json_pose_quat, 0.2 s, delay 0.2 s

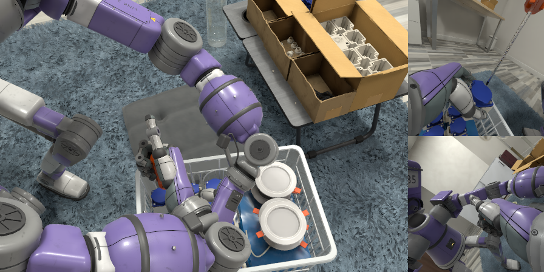R 462 3 642, -99 -17 1, -17 99 1, 0, tips 67 95 79, 22 42 68, 5 42 68, -12 40 66. L 540 36 388, -70 -35 -62, -44 90 0, 64, tips 14 -5 124, 21 -80 125, 3 -89 126, -13 -84 121. Camera 751 -225 1166, -29 50 -82, 89 44 -4
{"right": {"position": [0.462, 0.003, 0.642], "rotation": [0.709, 0.062, -0.700, 0.057], "gripper": 0.000, "thumb": [0.067, 0.095, 0.079], "index": [0.022, 0.042, 0.068], "middle": [0.005, 0.042, 0.068], "ring": [-0.012, 0.040, 0.066]}, "left": {"position": [0.540, 0.036, 0.388], "rotation": [0.425, 0.205, -0.876, 0.099], "gripper": 0.064, "thumb": [0.014, -0.005, 0.124], "index": [0.021, -0.080, 0.125], "middle": [0.003, -0.089, 0.126], "ring": [-0.013, -0.084, 0.121]}}

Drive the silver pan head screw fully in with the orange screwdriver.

{"right": {"position": [0.461, 0.015, 0.641], "rotation": [0.714, -0.003, -0.700, -0.011], "thumb": [0.064, 0.096, 0.079], "index": [0.022, 0.044, 0.064], "middle": [0.005, 0.043, 0.063], "ring": [-0.012, 0.041, 0.062]}, "left": {"position": [0.537, 0.039, 0.390], "rotation": [0.415, 0.294, -0.849, 0.143], "gripper": 0.049, "thumb": [0.020, -0.043, 0.118], "index": [0.020, -0.057, 0.121], "middle": [0.003, -0.077, 0.124], "ring": [-0.011, -0.080, 0.121]}}
